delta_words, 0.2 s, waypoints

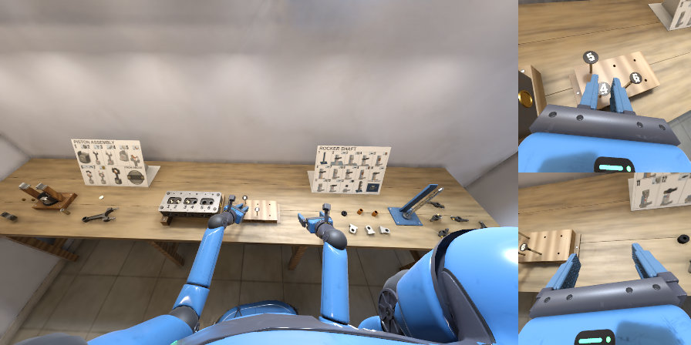R 242 738 392, -7 65 76, 100 0 10, 94. L -80 791 466, 39 61 69, 87 0 -50, 25. Base. Camera 906, 0 74 67, 100 0 0

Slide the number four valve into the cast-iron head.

R right 0 L up 2 close 10 B501500500
